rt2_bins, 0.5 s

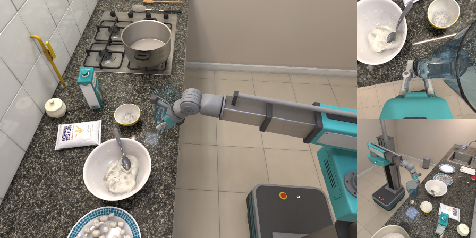R 170 810 174, 5 57 -82, 99 -16 -6, 10. Camera -341 714 940, 58 3 -82, 6 -100 1

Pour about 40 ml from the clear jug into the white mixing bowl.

0 75 111 131 134 157 148 255
